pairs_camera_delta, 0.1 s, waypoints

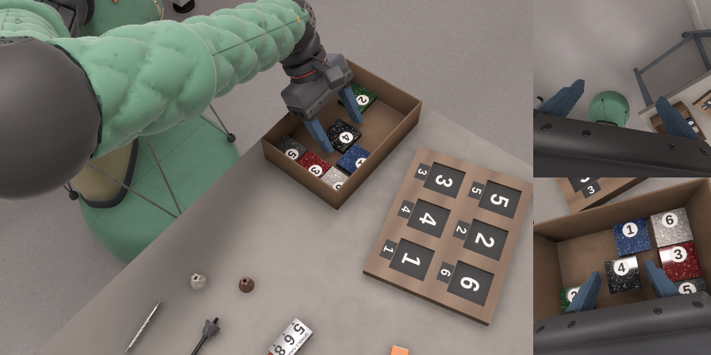R 125 -79 917, 47 71 52, -68 67 -31, 68. L 356 -472 850, 12 51 85, -7 86 -50, 110. Camera 1582, -12 -51 -85

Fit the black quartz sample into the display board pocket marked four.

R: position x=+0 y=+0 z=-1 rotation rx=+0.3 ry=-0.2 rz=+0.1 grip=-37 | L: position x=+1 y=+0 z=+0 rotation rx=-0.1 ry=+0.0 rz=+0.0
